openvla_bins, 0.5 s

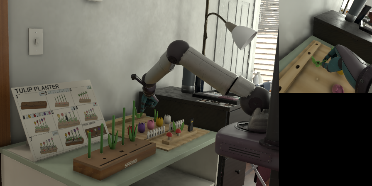R 19 92 1818, -37 86 35, 51 -13 85, 0, tips 15 39 124, 16 54 126, 6 45 63, -10 42 56, -22 42 51. Base. Camera 495, 5 -98 -17

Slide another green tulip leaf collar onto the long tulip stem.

117 104 37 129 133 129 0 128 128 128 128 128 128 128 128 128 128 128 128 128 128 128 128 128 128
